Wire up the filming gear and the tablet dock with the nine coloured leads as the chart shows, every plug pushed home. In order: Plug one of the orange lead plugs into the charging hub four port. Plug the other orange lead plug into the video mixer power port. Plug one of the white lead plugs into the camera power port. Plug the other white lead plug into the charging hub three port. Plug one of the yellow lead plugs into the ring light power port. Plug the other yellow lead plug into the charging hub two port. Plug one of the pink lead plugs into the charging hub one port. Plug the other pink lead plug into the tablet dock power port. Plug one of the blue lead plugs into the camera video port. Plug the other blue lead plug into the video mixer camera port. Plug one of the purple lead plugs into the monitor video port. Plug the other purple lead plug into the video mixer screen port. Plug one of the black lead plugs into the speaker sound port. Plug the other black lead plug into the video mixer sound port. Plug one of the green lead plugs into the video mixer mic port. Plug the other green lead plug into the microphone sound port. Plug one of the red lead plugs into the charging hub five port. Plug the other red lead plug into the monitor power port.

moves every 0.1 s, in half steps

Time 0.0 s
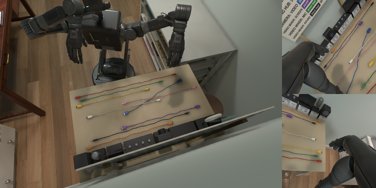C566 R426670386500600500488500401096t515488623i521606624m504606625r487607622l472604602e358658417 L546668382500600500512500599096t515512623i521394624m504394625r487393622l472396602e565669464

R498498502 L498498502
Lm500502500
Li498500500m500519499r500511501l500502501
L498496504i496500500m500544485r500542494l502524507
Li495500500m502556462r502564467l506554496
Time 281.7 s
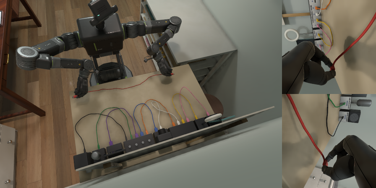C566 R401739354431563464546500411004t515533625i516559626m507545563r489543557l478542551e358667373 L564736398577563497503501600000t515463625i517442626m506456563r489457556l478459551e573702487

L490492494
Lm500499499
hold
L496496502
R498496496500498500500t502512497r500500499 L490496496500502500500
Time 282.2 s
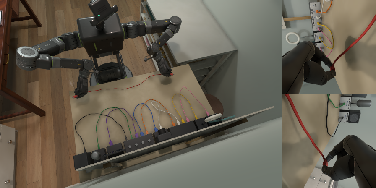C566 R401739354431563464546500411004t515533625i516559626m507545563r489543557l478542551e358667373 L563736398577563496504501600000t515463625i517442626m506455562r489457556l478459551e573702488

R496494490500494500500 L479494485500506500500
R495490482500488500500e471492517 L461492470500512502500
R491486476500482500500e455496524 L442488460498516502500
R489482468500478498500e431516529 L426486451498520500500
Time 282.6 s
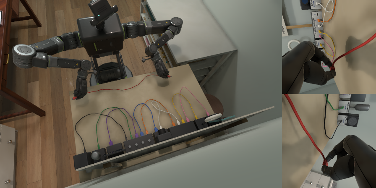C566 R401737350434563459553500415004t515533625i516559626m507545563r490543556l478542551e352666376 L556735392576564490512501599000t515463625i517442626m506455562r489457556l478459551e574699480

R487480465500474498500t502513496i502488496e415536533 L416484445498524500500
R485478463498472498500e410548538 L412484440500526500500
R485478463498472500500t502515495i503486495e418550541 L414484441498526502500e484458407
R487482463498474500500t502517494i503484494e424554539 L414490441498526502500
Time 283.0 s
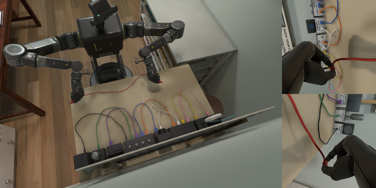C566 R399733341444563447569500427004t516534625i516559626m507545563r490543556l478542551e335675384 L538732379573564476530502596000t515463625i517442626m506455562r489457556l478459551e573690460

R489484464498474498500t502518493i503482493e434558539 L416490441498524502500
R489490464500474498500t502520493i503479492e444558538 L414494439500524502500
R488496461500472500500t502521492i503477491e452554538 L414496439500526500500
R488496461500472500500 L416496441498526502500
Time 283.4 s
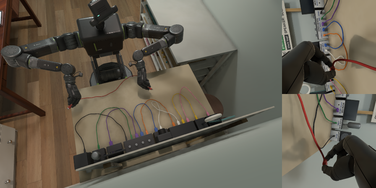C566 R397731333455563437581499442003t515534624i519559627m507545563r490543556l478542551e323686392 L520731365567564463546502589000t515463625i517442626m506455562r489457556l478459551e566684442

R487496463498472498500t503521492 L418498441498526502500t503489497i501512496
R489496464498472498500t506521492 L416496441498526502500t503487496i501514495
R490496462500474498500 L416498441498526502500t503484495i502516494
R490496462500474500500t509520493i497478490 L418498439496526502500t502482493i503517493e454494440
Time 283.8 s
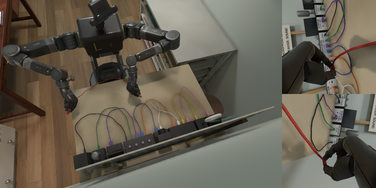C566 R395731324469563429591499459001t512536624i523558627m507545563r490543556l478542551e317692399 L501731351558565451562504579000t516463625i516442626m506455562r489457556l478459551e558683427

R490496462500472500500 L418498439498526502500t502481492i503519492
R490496462498472498500t510520493 L418496441498526500500t503479491i504521491
R489494464498474498500i503479492 L418498441498526502500
R489494464500474500500e496508500 L420498441498526502500t502480492
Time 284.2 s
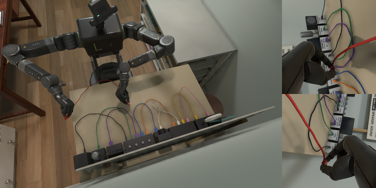C566 R393731315484563424597498477003t521534625i516558626m507545563r490543556l478542551e315694401 L483731338548565441575505566000t516463624i516443626m506455562r489457556l478459551e548683415

R490494462500474500500t499522492e502506494 L424496441498526502500
R489496464498474500500e504504490 L428498445498524502500
R491492466498476500500t496518494i503481493 L430498447498522502500
R493492470498478500500t496515495i503483494 L436498451496522502500e449502466
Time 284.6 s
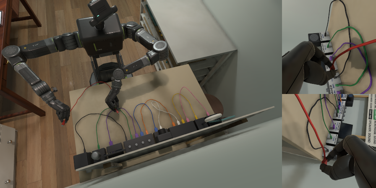C566 R391730307498563422600498495002t521535624i515559626m507545563r490543556l478542551e315695400 L466732325537565433585506552000t516463624i516443626m506455562r489457556l478459551e537684406

R493490472498478500500t496509497i502488496m500500499l500500499 L440496454496520502500e449498470
R493490472500478500500t497510497 L442496454498520500500e451504472
R493490472500480500500 L442498454498520500500e447506472
R495490472500480500500i502489497l501500500 L442500454498520502500
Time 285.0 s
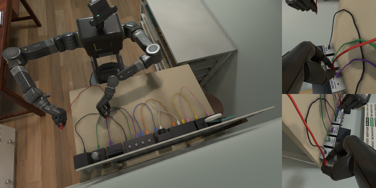C566 R390729300510563423599497511004t517533625i516559626m507545562r490543556l478542550e318695396 L452731314526564428592506539000t516463624i516443626m506455562r489457556l478459551e526684400

R495490472498480500500 L442500456498518502500
R495492476498482500500 L448498460498516502500
R495492480500484500500 L455498466498514500500
R497492486500488500500 L471496477500512500500
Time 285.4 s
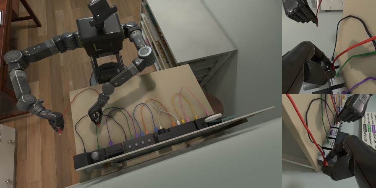C566 R389728294520563425597497524004t516533625i516559627m507545562r490543556l478542551e321695391 L440732305517563425596507528000t516463624i516443626m506455562r489457556l478459551e515685396

R500494492498492500500 L480496487t501483494i503519493r500500499
R500496498 L492496496t500489497i502513496l500499499
R502496502500500500500 L498498502498502502500t500491497i502511496
Lt501490497
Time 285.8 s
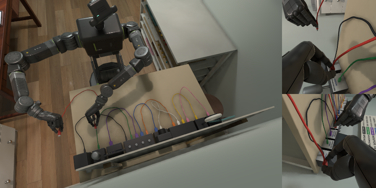C566 R388727292523562425596497527004t516533625i516559627m507545562r490543556l478542551e322696390 L438732302515564424597507525000t515463625i516443626m506455562r490457556l478458551e511684395

Ll501500500
Li501510497
L502498502
hold
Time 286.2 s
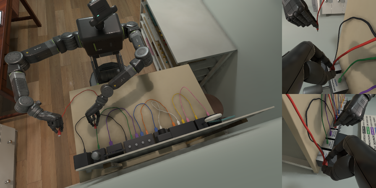C566 R388727293523562425596497527004t516533625i516559627m507545562r490543556l478542551e322696390 L437732303514563424597508524000t515464625i516442626m506455562r490457556l478458551e512685395

R502494504
hold
R502496502
hold
hold
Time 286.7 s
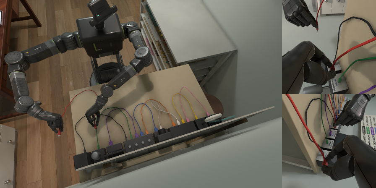C566 R389727293523562425596497527004t516533625i516559627m507545562r490543556l478542551e322696390 L438732302514563424597508524000t515464625i516442626m506455562r490457556l478458551e512685395

B503503500
B510512500
B520524500
B528535501
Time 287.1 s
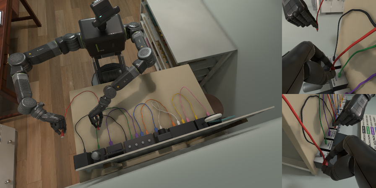C566 R393727290523562425596497527004t516533625i516559627m507545562r490543556l478542551e328695387 L442731300514563424597507524000t515464625i516442626m506455562r490457556l478458551e518685392

B533541501
B534542501
B530537500
L492494506500500498500 B523528500
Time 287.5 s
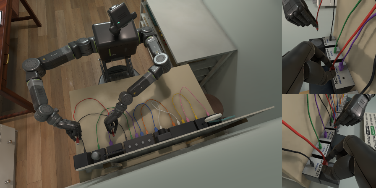C566 R418727280523563425596497527004t516533625i516559627m507545562r490543556l478542551e349696378 L467732290514564424597508524000t515464625i516442626m506455562r490457556l478458551e538685384

L492494508 B513515500
hold
hold
hold
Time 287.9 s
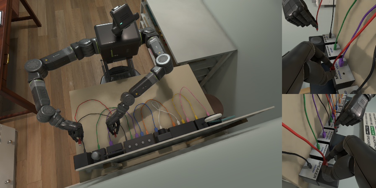C566 R419727280523562425596497527004t516533625i516559627m507545562r490543556l478542551e353696377 L468731290514563424597507524000t515464625i516442626m506455562r490457556l478458551e542684382

hold
R510498500
hold
hold
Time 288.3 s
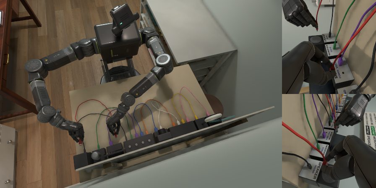C566 R420727279523562425596497527004t516533625i516559627m507545562r490543556l478542551e353696376 L469732289514564424597507525000t515464625i516442626m506455562r490457556l478458551e542684382

hold
hold
hold
L502504502
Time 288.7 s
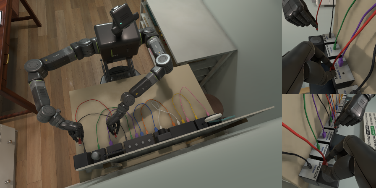C566 R420727280523562425596497527004t516533625i516559627m507545562r490543556l478542551e353696376 L469732290514563424597507524000t515464625i516442626m506455562r490457556l478458551e542684382

L500512500
L498522496502500498500
L498530494504500496500e482524491
L500534492504500496500e486536489
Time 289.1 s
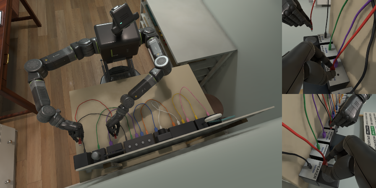C566 R420727280523562425596497527004t516533625i516559627m507545562r490543556l478542551e353695376 L468738288515565425597505525000t515464625i516442626m506455562r490457556l478458551e540687381

L500534492502500496500e488544490
L500524492502502498500e490538492
L502512492e492526496
L504504494e492520496
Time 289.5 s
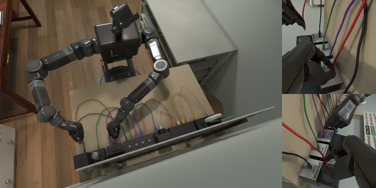C566 R420727280523562425596497527004t516533625i516559627m507545562r490543556l478542551e353696376 L468743286516566426597504524000t515464625i516442626m506455562r490457556l478458551e539694380

L502500498e494518496
L502498500e496512498
Le496506498
hold
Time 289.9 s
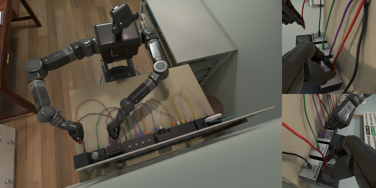C566 R420727280523562425596497527004t516533625i516559627m507545562r490543556l478542551e353695376 L468743285516566426597504524000t515464625i516442626m506455562r490457556l478458551e539696380

hold
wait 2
L504498504
L504498506
hold
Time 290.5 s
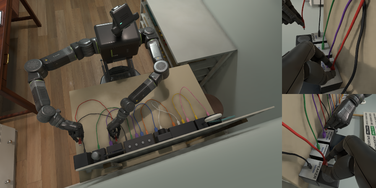C566 R420727280523562425596497527004t516533625i516559627m507545562r490543556l478542551e353696376 L469743285516566426597504524000t515464625i516442626m506455562r490457556l478458551e540696380

L502498504
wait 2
L500496502498498500500
L500496498e494516498
L498498496496500500500t500489496i502511496e494522498
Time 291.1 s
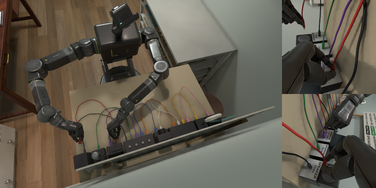C566 R420727280523562425596497527004t516533625i516559627m507545562r490543556l478542551e353696376 L469743285516565426597504525000t515464625i516442626m506455562r490457556l478458551e540697380

L502498494e494522498
L502496494e494518498
L504498496e494516498
L504498496e496516500
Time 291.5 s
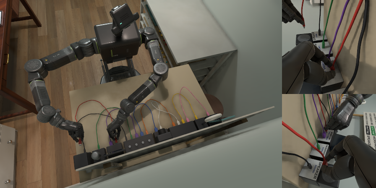C566 R420727280523562425596497527004t516533625i516559627m507545562r490543556l478542551e353696376 L469743283516564425597504524000t515463624i516443626m506455562r490457556l478458551e539701379

L506496496498502500500e496514500
L506498496e496516500
Lt501488496i502513496e496514498
Lt501486496i502515495
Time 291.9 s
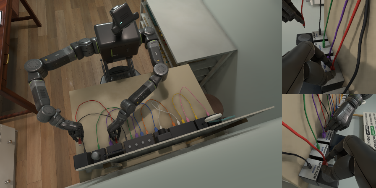C566 R420727280523562425596497527004t516533625i516559627m507545562r490543556l478542551e353696376 L469742282515564424597504523000t515463624i516443626m506455562r490457556l478458551e539704379

Lt502484495i503517494
Lt501482494i503518493
Lt502480492i504520491
L506498498t502476490i504524489
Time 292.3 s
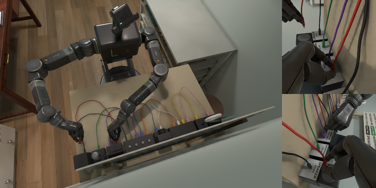C566 R420727280523562425596497527004t516533625i516559627m507545562r490543556l478542551e353696376 L469743282515564424597504523000t516463624i519443626m506455562r490457556l478458551e540704379

L506498496t503471487i503529486
L504498494502500500500t503471487i499529485
L506496490502498500500t505471487
L508496490
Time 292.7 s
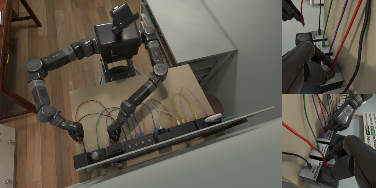C566 R419727280523562425596497527004t516533625i516559627m507545562r490543556l478542551e353696376 L469743282516565425597504524000t515462624i516443626m506455562r490457556l478458551e539704379

L510498490498496500500
L510500490
L512500490496498498500
L514500491496502498500
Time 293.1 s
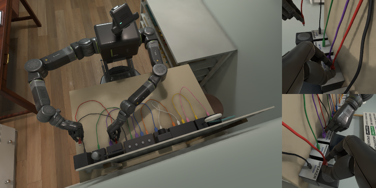C566 R420727280523562425596497527004t516533625i516559627m507545562r490543556l478542551e353696376 L469742281516564425597504524000t516462624i516443626m506455562r490457556l478458551e538704379

L518500491498506500500
L518500491502506500500
L516498489504500500500
L512496488504496500500
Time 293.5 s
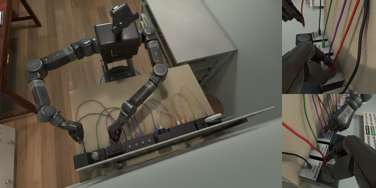C566 R420727280523562425596497527004t516533625i516559627m507545562r490543556l478542551e353696376 L470743281513565425598504521000t517462624i516443626m506455562r490457556l478458551e538704379

L510496488502490500500
L506498492498488500500
L508498494
L512498492494500498500
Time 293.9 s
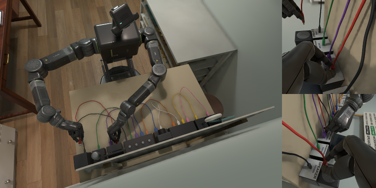C566 R420727280523562425596497527004t516533625i516559627m507545562r490543556l478542551e353696376 L470743280517566426597504526000t516462624i516443626m506455562r490457556l478458551e537704379

hold
hold
L512498494t502478491i504523490
L510498496t500492497i501508497
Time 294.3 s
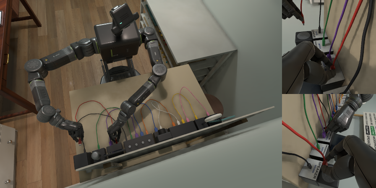C566 R420727280523562425596497527004t516533625i516559627m507545562r490543556l478542551e353696376 L470743280516564425597504524000t516462624i516443626m506455562r490457556l478458551e538704379

L508498498500500500500t500501500i500499500
L508498500t500501500
L504498504t500502500i500499500
L500498510t500503500i500499499e502510502
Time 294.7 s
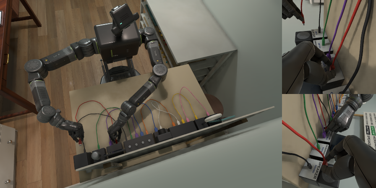C566 R420727279523562425596497527004t516533625i516559627m507545562r490543556l478542551e353696376 L470743280516565425597504524002t516464624i516439627m506455562r490457556l478458551e538704379

L499496516t500504500i500498499e504514502
R504496504 L499492518i500498499e506512502
R514498507 L499482516i500498500
R528502509 L501478516
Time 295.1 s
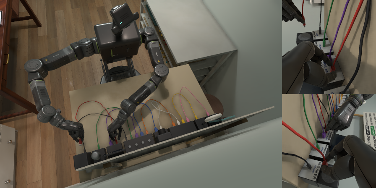C566 R421727280523562425596497527004t516533625i516559627m507545562r490543556l478542551e353695376 L470742283516565425597504524007t516467624i516437626m506455562r490457556l478458551e540706379

R551502514 L513472521m500500501
R573504519 L533470525i500501500m500500502r500501502l500501501
R593506524 L557472534t499500500i499502500m500500506r500502506l501502505
R605508526e533478467 L578476543500498500500m500501505r500502505l501503505
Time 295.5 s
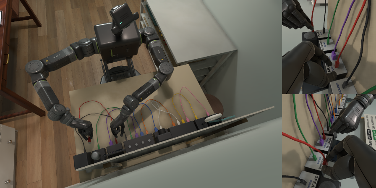C566 R435729283523562425596497527004t516533625i516559627m507545562r490543556l478542551e356694373 L476736288516564425597504524007t516467624i516437626m506455565r490458558l478459552e549703382

R611508528e541468466 L592480548m500502508r500502507l501502506e591486538
R611506528e547460464 L598480550m500501505l500500503
R609502530 L600482550500500498500m500499503r500500504l500500503
R609502532 L602488548m500500502r500500502
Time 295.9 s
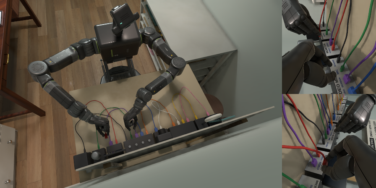C566 R458731288523562425596497527004t516533625i516559627m507545562r490543556l478542551e366686366 L496732298517564425597504525005t515468624i515438626m506456572r490460564l478460558e569700392

R609500532 L604490542m500500502
R611498534 L606492540r500500501l501500501
R611498536 L609494538500498498500e565492567
R609498536 L609494536m500500501e559492568
